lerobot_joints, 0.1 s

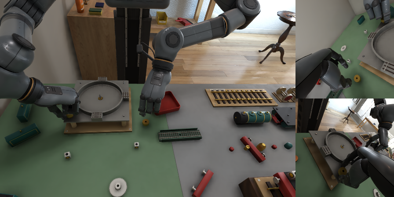R joints 32 47 -22 84 91 -98 -86, 536 -267 81, 0 0 -100, -37 93 0, 9, tips 15 29 123, 25 63 125, 6 45 63, -14 43 56. L joints 56 43 -77 110 29 -60 63, 551 -14 93, 3 2 -100, -89 46 -1, 18, tips 16 -23 123, 26 -70 125, 6 -44 74, -13 -40 67. Torso joints 686. Base. Camera 903 -113 510, -68 18 -71, 17 98 9
{"right_j1.pos": 31.6, "right_j2.pos": 46.7, "right_j3.pos": -22.2, "right_j4.pos": 84.3, "right_j5.pos": 91.4, "right_j6.pos": -97.9, "right_j7.pos": -85.9, "right_grip.pos": 9, "right_thumb_x.pos": 15.4, "right_thumb_y.pos": 29.1, "right_thumb_z.pos": 123.0, "right_index_x.pos": 25.0, "right_index_y.pos": 63.2, "right_index_z.pos": 124.5, "right_middle_x.pos": 5.6, "right_middle_y.pos": 45.1, "right_middle_z.pos": 63.3, "right_ring_x.pos": -13.6, "right_ring_y.pos": 43.3, "right_ring_z.pos": 56.1, "left_j1.pos": 55.5, "left_j2.pos": 43.2, "left_j3.pos": -77.1, "left_j4.pos": 109.8, "left_j5.pos": 28.7, "left_j6.pos": -60.1, "left_j7.pos": 62.6, "left_grip.pos": 18, "left_thumb_x.pos": 16.4, "left_thumb_y.pos": -22.9, "left_thumb_z.pos": 123.2, "left_index_x.pos": 25.6, "left_index_y.pos": -70.2, "left_index_z.pos": 125.0, "left_middle_x.pos": 5.6, "left_middle_y.pos": -44.0, "left_middle_z.pos": 74.5, "left_ring_x.pos": -13.1, "left_ring_y.pos": -40.4, "left_ring_z.pos": 66.7, "t1.pos": 685.6, "forward.pos": 0.0, "left.pos": 0.0, "turn_left.pos": 0.0}

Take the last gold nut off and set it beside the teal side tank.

{"right_j1.pos": 32.3, "right_j2.pos": 46.7, "right_j3.pos": -22.4, "right_j4.pos": 84.1, "right_j5.pos": 91.8, "right_j6.pos": -99.1, "right_j7.pos": -86.8, "right_grip.pos": 0, "right_thumb_x.pos": 18.3, "right_thumb_y.pos": 42.2, "right_thumb_z.pos": 119.4, "right_index_x.pos": 24.0, "right_index_y.pos": 48.6, "right_index_z.pos": 119.6, "right_middle_x.pos": 5.6, "right_middle_y.pos": 45.2, "right_middle_z.pos": 63.3, "right_ring_x.pos": -13.4, "right_ring_y.pos": 43.4, "right_ring_z.pos": 56.2, "left_j1.pos": 56.1, "left_j2.pos": 44.1, "left_j3.pos": -75.9, "left_j4.pos": 110.8, "left_j5.pos": 31.1, "left_j6.pos": -60.2, "left_j7.pos": 61.9, "left_grip.pos": 18, "left_thumb_x.pos": 16.3, "left_thumb_y.pos": -23.1, "left_thumb_z.pos": 123.2, "left_index_x.pos": 26.1, "left_index_y.pos": -69.6, "left_index_z.pos": 125.0, "left_middle_x.pos": 5.6, "left_middle_y.pos": -44.0, "left_middle_z.pos": 74.6, "left_ring_x.pos": -13.2, "left_ring_y.pos": -40.4, "left_ring_z.pos": 66.9, "t1.pos": 685.7, "forward.pos": 0.1, "left.pos": 0.0, "turn_left.pos": 0.0}
